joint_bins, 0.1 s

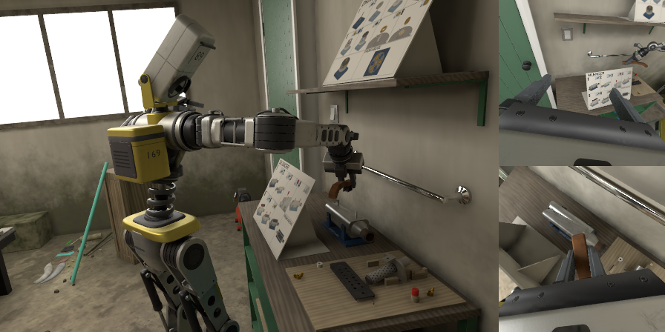R joints 83 109 -93 113 -87 48 -8, 369 -492 248, 54 10 -84, 17 -99 -1, 23. L joints 35 52 19 117 -73 86 -23, 403 257 519, 51 -80 -30, -86 -49 -14, 110. Torso joints 468. Base. Camera -574 -920 552, 72 65 -21, 65 -75 -9

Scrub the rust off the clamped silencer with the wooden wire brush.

133 142 120 131 137 129 107 0 130 129 127 127 128 128 129 255 127 128 128 128
